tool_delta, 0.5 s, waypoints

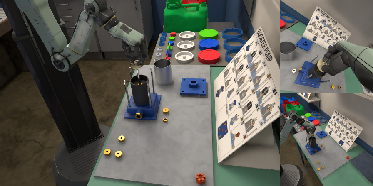R -78 485 854, 0 100 1, 92 0 -40, 13, tips 19 40 149, 30 72 149, 8 72 150, -13 50 73. Base. Camera 1548, -8 61 79, 99 13 0

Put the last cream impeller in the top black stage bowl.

R482507499500499496487t500504499i500500500m500497499r500500500 B500500500
